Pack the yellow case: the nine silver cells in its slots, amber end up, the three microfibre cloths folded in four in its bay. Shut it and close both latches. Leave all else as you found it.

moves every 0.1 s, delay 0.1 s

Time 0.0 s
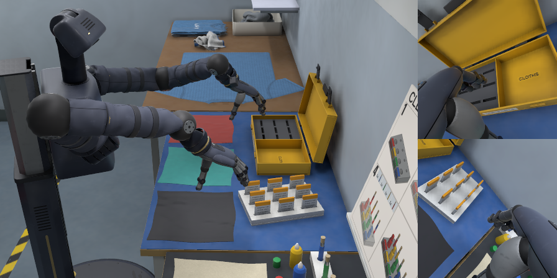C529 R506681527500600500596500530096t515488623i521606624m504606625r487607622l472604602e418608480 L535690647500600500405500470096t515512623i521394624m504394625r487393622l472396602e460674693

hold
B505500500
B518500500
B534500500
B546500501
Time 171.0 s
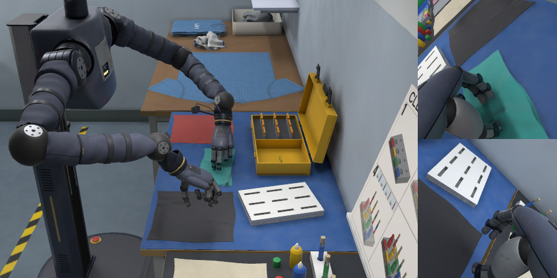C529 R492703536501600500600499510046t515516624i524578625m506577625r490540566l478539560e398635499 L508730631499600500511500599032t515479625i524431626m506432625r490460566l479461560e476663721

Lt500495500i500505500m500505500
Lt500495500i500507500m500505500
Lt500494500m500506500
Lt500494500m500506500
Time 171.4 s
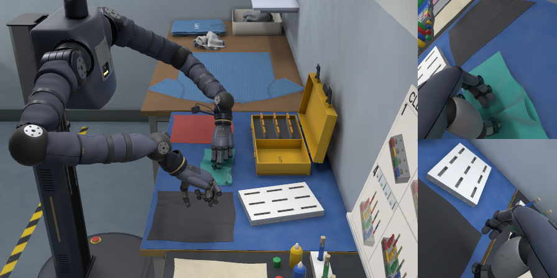C529 R492703536501600500600499510046t515516624i524578625m506577625r490540566l478539560e398635499 L508730631499600499511501599024t515474625i524434626m506437626r490460566l479461560e476663721

Lt500494500i499502499m500506500
Lt500494500m500506500
Lt500494499m500506499
L500505502t500493499m500506499
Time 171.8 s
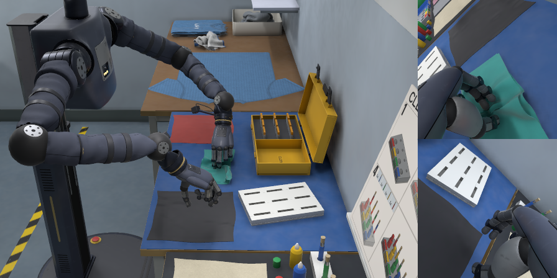C529 R492703536501600500600499510046t515516624i524578625m506577625r490540566l478539560e398635499 L508730631500600500511500599013t515468625i523436625m507444626r490460566l479461560e476663721

Lt500493500m500506500
Lt500495500m500506500
Lt500495500m500501500
Lt500493499
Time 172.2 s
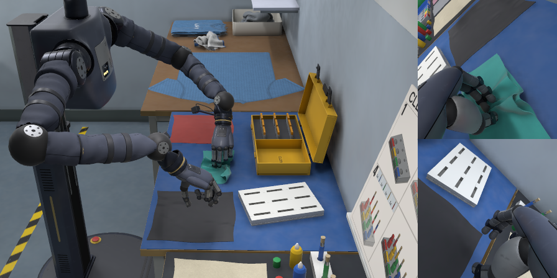C529 R492703536501600500600499510046t515516624i524578625m506577625r490540566l478539560e398635499 L508730631500600500511500599007t515464625i523437625m507447626r490460566l479461560e476663721

hold
L499504502t501492497i500503499m499505498
Lt502481492i499510497m499512495r500500497l500500498
Lt504472486i498515495m498517492l501500497
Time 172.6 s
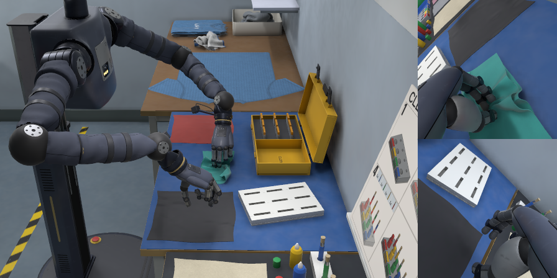C529 R492703536501600500600499510046t515516624i524578625m506577625r490540566l478539560e398635499 L508730631500600500511500599003t515460624i523440624m507446625r490460566l479461559e476663721

Lt504470485i498513495m498518491r500500497
Li499510496r500500497l501499497
L499505501r500500497
Lr500500497l500500498
